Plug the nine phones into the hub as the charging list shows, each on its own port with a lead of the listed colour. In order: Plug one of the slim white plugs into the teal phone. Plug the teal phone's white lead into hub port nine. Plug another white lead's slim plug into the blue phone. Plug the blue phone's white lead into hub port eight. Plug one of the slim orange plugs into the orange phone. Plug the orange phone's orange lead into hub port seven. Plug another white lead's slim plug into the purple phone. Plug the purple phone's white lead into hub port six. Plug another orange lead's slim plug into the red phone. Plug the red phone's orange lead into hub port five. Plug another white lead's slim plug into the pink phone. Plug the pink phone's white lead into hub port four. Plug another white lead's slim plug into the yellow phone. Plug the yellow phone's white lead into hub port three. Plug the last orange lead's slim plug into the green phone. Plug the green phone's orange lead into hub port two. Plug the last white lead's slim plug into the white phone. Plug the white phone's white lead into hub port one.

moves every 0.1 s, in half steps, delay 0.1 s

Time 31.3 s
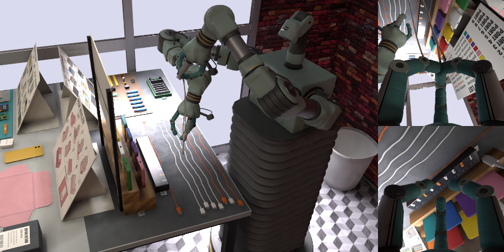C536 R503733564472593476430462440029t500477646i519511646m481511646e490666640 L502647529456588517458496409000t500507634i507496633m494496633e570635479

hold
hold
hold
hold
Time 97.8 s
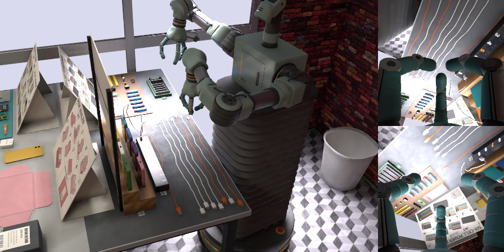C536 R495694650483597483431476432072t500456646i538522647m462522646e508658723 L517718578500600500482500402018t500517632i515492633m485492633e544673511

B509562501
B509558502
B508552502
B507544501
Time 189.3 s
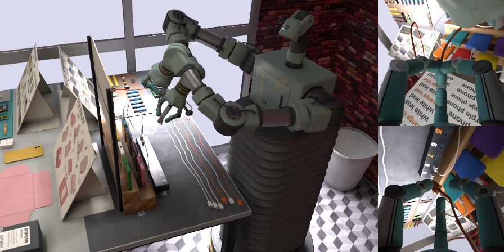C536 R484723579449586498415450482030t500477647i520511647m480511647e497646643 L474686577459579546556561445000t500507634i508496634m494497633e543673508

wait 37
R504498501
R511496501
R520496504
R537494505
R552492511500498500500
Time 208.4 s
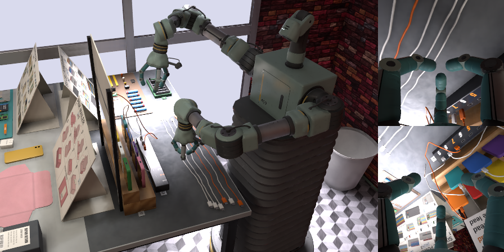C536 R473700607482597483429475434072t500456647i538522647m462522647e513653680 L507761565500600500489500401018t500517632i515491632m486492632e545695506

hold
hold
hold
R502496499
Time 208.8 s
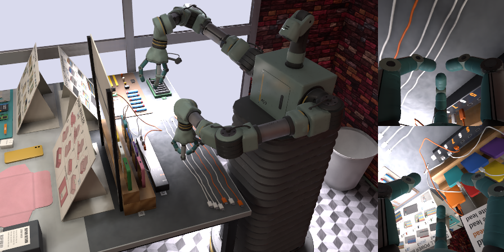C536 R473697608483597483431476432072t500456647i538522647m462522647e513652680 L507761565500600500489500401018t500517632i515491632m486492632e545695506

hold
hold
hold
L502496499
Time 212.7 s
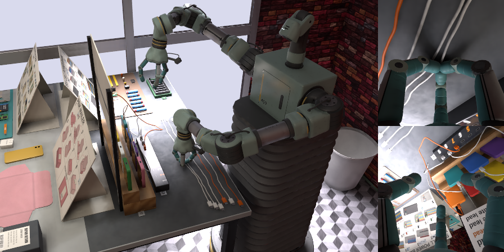C536 R473697608483597483431476432064t500460647i535520647m465520647e513652680 L507772565500600500489500401000t500506634i508495633m495497634e546702507

Rt500512500i490494500m511494500 L518420463502506508500
Rt500511500i490494500m510494500 L521400447504508511500
Rt500503499i496498499m504498499 L528382435504512513500
Rt500507498i492495497m508495497 L530370428504514513500
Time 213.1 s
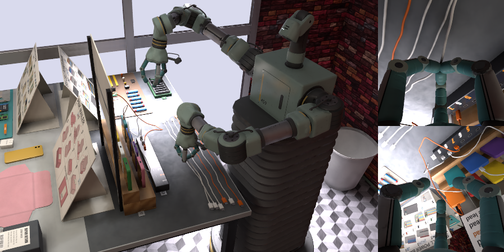C536 R473697608482597483431475432037t500474647i523513647m477513647e513651680 L509758558494600502485501401000t500506634i508495633m495497634e548693496

Rt500501500i499499500m501499500 L533364423505514515500
Rt500504499i496498499m504497499 L533362423505514515500
Rt500500501i500500501m500500501 L533360423505514515500
Rt500501500i499500500m501499500 L531360425503514516500
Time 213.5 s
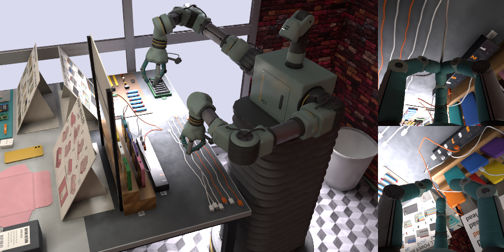C536 R473697608482597483431476432030t500477646i520511645m481511646e513652680 L513737546486599505477502403000t500506634i508495633m495497634e555680480

Rt500504499i495497498m505497498 L529364432503514516500e557428428
Rt500501500i500500501m501500500 L526370442503512518500
Rt500503499i496498499m504498499 L522376456504512520500
Rt500499501i501501501m499501501 L517382467504510520500
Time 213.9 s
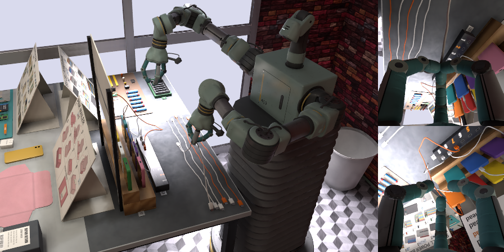C536 R473697608482597483431476432026t500479646i518511646m483510645e513652681 L517716536476597509470501405000t500506634i508495633m495497634e564668470

Rt500498501i502501501m497502501 L512390479503510516500
L507400489502508512500
Ri502501501 L503404497503506510500
L501408502503504510500
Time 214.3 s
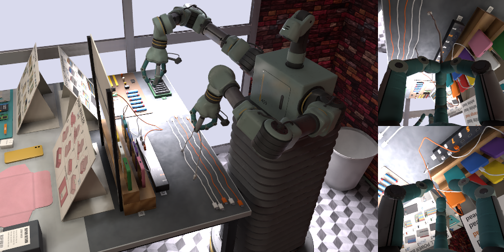C536 R473697608482597483431476432030t500477646i520511646m480511646e513652681 L518699534469595511465500406000t500506634i508495633m495497634e569659467

L499408503502504508500
R505496496 L494410500500504508500
R510498493 L486406496500504508500
R516502485 L479404494501506510500
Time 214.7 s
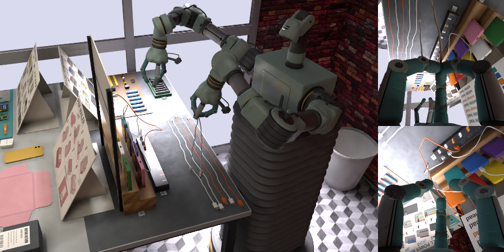C536 R473697607482597483431476432030t500477646i520512647m480512646e513652680 L516685534465593513463499407000t500506634i508495633m495497634e571651469

R526506469 L472402490501506510500
R538512453499502503500 L464402486502506512500
R552518432497502503500 L459402483501506510500
R568526414495504506500 L459404481501504510500
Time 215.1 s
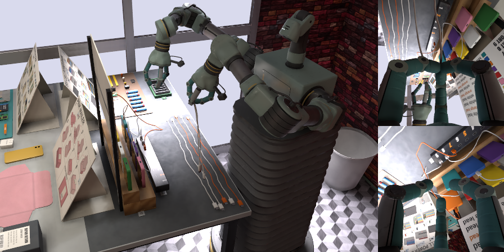C536 R477698603482597483431475432030t500477646i520512647m480512646e512651679 L511672532461591514461498408000t500506634i508495633m495497634e572645470

R579530398494504506500 L461410483501504510500
R587536389494504506500e466458418 L466418483501504510500
R590544384494504506500 L473436487
R587554387494504506500 L482454491502502506500
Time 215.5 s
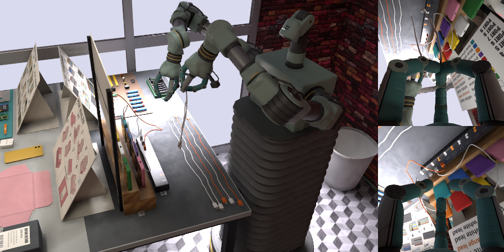C536 R488704587478596481430471435030t500477646i520512647m480512646e508646670 L505658530458589516459496409000t500506634i508495633m495497634e573637474

R576564401493502504500 L492474494
R564576415493502504500
R549586435493502504500
R537592449493502504500
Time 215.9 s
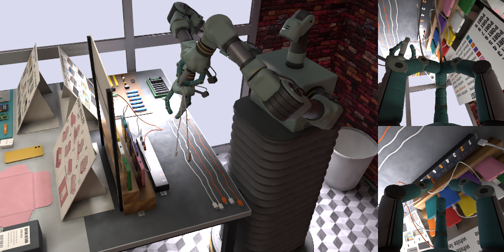C536 R500716570474594478430466437030t500477646i520512647m480512646e500642649 L502654529456588517458496409000t500506634i508495633m495497634e573634476

R526590463493502504500
R519582473495502504500
R513562481
R509542489
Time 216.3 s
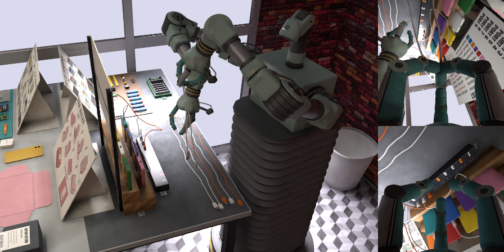C536 R503730565472593476430463439030t500477646i520512647m480512646e495649639 L502654529456588517458496409000t500506634i508495633m495497634e573634476

R506522494
hold
R504502499
hold
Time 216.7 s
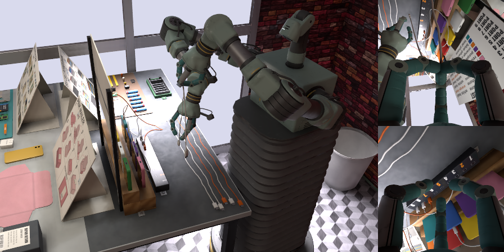C536 R503733564472593476430463439030t500477646i520512647m480512646e494651637 L502654529456588517458496409000t500506634i508495633m495497634e573634476

hold
hold
hold
hold
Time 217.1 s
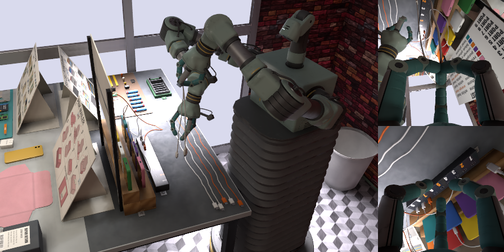C536 R503733564472593476430463439030t500477646i520512647m480512646e494651637 L502654529456588517458496409000t500506634i508495633m495497634e573634476

R500498500
hold
hold
hold
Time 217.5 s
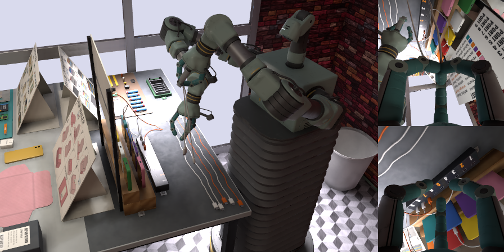C536 R503733564472593476430463439030t500477646i520512647m480512646e494651637 L502654529456588517458496409000t500506634i508495633m495497634e573634476

hold
hold
hold
hold
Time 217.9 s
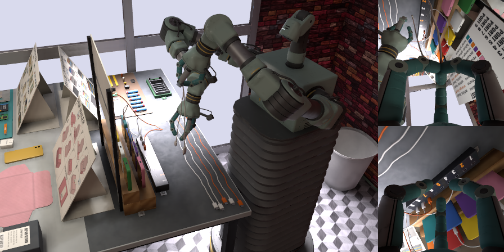C536 R503733564472593476430463439030t500477646i520512647m480512646e494651637 L502654529456588517458496409000t500506634i508495633m495497634e573634476

hold
hold
hold
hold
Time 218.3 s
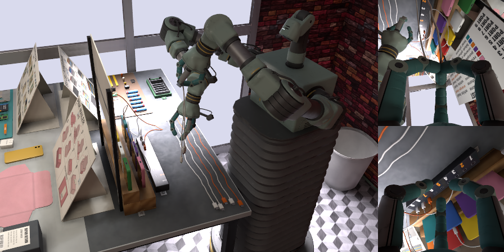C536 R503733564472593476430463439030t500477646i520512647m480512646e494651637 L502654529456588517458496409000t500506634i508495633m495497634e573634476

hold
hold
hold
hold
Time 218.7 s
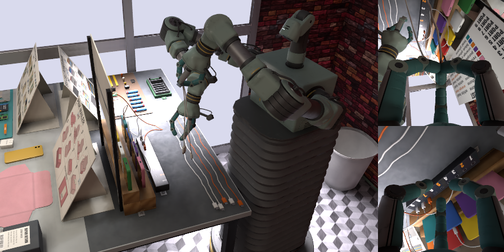C536 R503733564472593476430463439030t500477646i520512647m480512646e494651637 L502654529456588517458496409000t500506634i508495633m495497634e573634476

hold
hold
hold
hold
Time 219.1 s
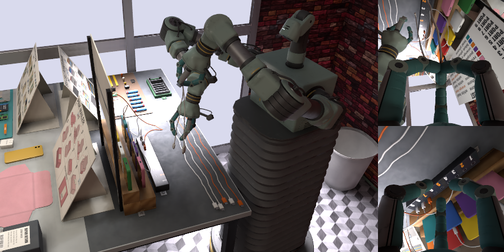C536 R503733564472593476430463439030t500477646i520512647m480512646e494651637 L502654529456588517458496409000t500506634i508495633m495497634e573634476

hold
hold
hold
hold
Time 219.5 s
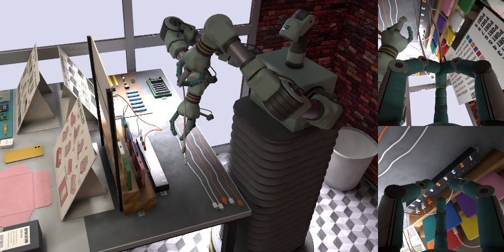C536 R503733564472593476430463439030t500477646i520512647m480512646e494651637 L502654529456588517458496409000t500506634i508495633m495497634e573634476

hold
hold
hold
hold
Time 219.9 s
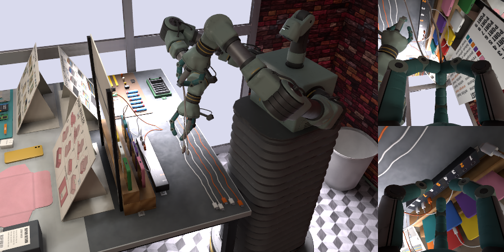C536 R503733564472593476430463439030t500477646i520512647m480512646e494651637 L502654529456588517458496409000t500506634i508495633m495497634e573634476

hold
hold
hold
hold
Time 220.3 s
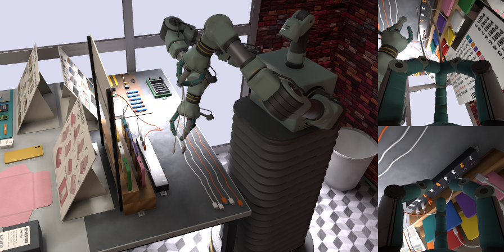C536 R503733564472593476430463439030t500477646i520512647m480512646e494651637 L502654529456588517458496409000t500506634i508495633m495497634e573634476

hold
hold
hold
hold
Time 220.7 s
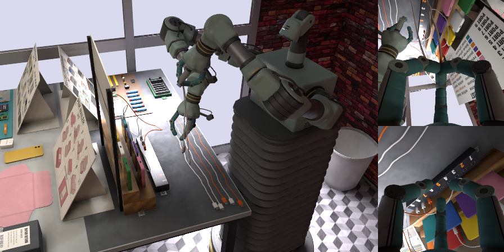C536 R503733564472593476430463439030t500477646i520512647m480512646e494651637 L502654529456588517458496409000t500506634i508495633m495497634e573634476

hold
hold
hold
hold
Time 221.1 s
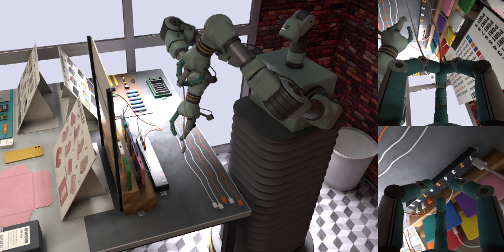C536 R503733564472593476430463439030t500477646i520512647m480512646e494651637 L502654529456588517458496409000t500506634i508495633m495497634e573634476

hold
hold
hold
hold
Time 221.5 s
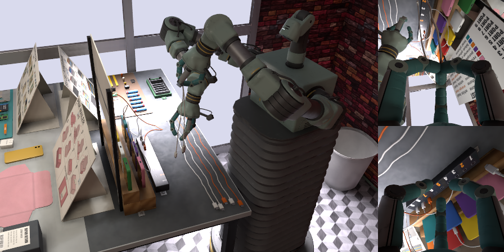C536 R503733564472593476430463439030t500477646i520512647m480512646e494651637 L502654529456588517458496409000t500506634i508495633m495497634e573634476

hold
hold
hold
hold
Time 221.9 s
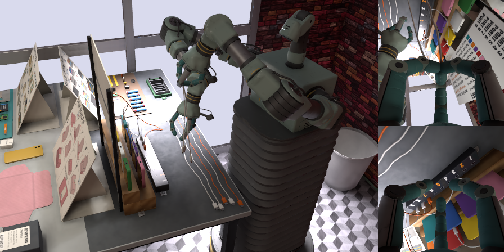C536 R503733564472593476430463439030t500477646i520512647m480512646e494651637 L502654529456588517458496409000t500506634i508495633m495497634e573634476

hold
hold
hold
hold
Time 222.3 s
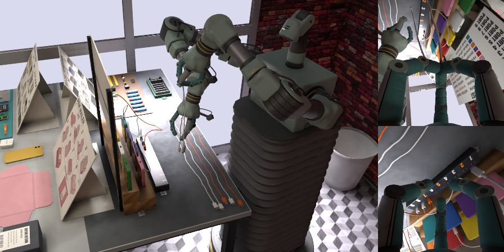C536 R503733564472593476430463439030t500477646i520512647m480512646e494651637 L502654529456588517458496409000t500506634i508495633m495497634e573634476

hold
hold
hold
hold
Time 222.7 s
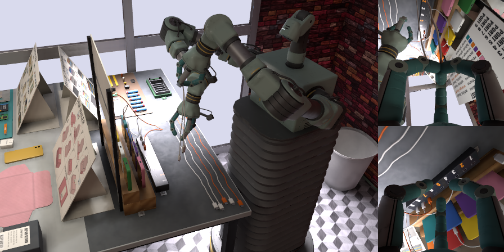C536 R503733564472593476430463439030t500477646i520512647m480512646e494651637 L502654529456588517458496409000t500506634i508495633m495497634e573634476

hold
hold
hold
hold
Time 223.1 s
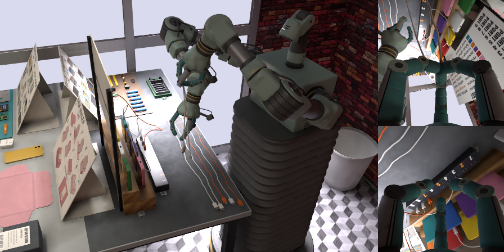C536 R503733564472593476430463439030t500477646i520512647m480512646e494651637 L502654529456588517458496409000t500506634i508495633m495497634e573634476

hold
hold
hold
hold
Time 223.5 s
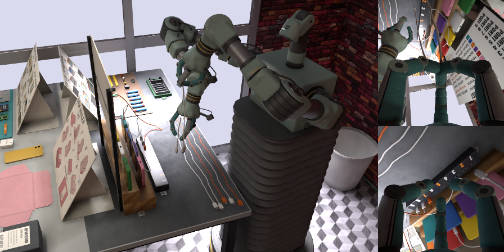C536 R503733564472593476430463439030t500477646i520512647m480512646e494651637 L502654529456588517458496409000t500506634i508495633m495497634e573634476

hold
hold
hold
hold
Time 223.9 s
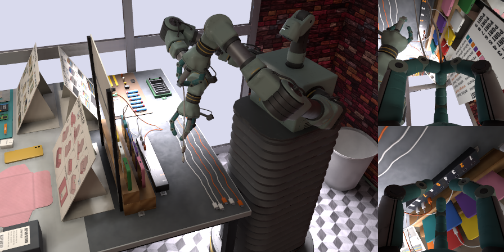C536 R503733564472593476430463439030t500477646i520512647m480512646e494651637 L502654529456588517458496409000t500506634i508495633m495497634e573634476

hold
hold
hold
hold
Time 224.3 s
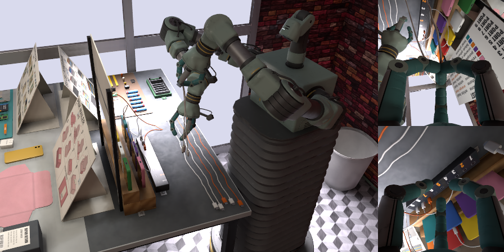C536 R503733564472593476430463439030t500477646i520512647m480512646e494651637 L502654529456588517458496409000t500506634i508495633m495497634e573634476

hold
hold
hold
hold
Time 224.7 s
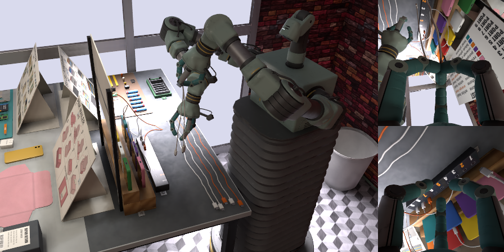C536 R503733564472593476430463439030t500477646i520512647m480512646e494651637 L502654529456588517458496409000t500506634i508495633m495497634e573634476

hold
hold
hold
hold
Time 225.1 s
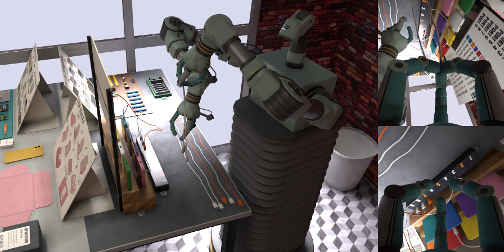C536 R503733564472593476430463439030t500477646i520512647m480512646e494651637 L502654529456588517458496409000t500506634i508495633m495497634e573634476

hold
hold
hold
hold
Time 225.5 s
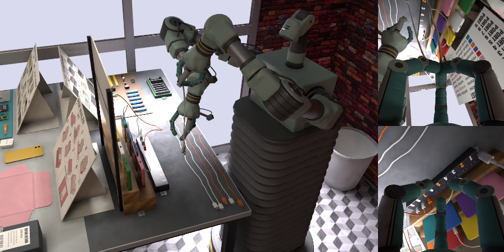C536 R503733564472593476430463439030t500477646i520512647m480512646e494651637 L502654529456588517458496409000t500506634i508495633m495497634e573634476

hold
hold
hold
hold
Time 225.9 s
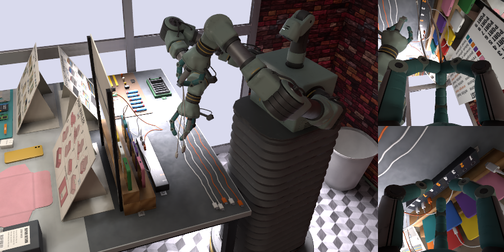C536 R503733564472593476430463439030t500477646i520512647m480512646e494651637 L502654529456588517458496409000t500506634i508495633m495497634e573634476

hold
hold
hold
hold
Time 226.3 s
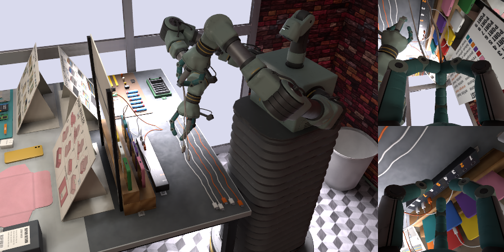C536 R503733564472593476430463439030t500477646i520512647m480512646e494651637 L502654529456588517458496409000t500506634i508495633m495497634e573634476

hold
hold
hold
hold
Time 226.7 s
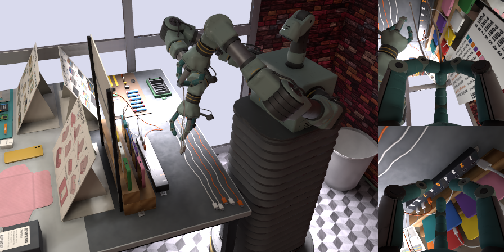C536 R503733564472593476430463439030t500477646i520512647m480512646e494651637 L502654529456588517458496409000t500506634i508495633m495497634e573634476

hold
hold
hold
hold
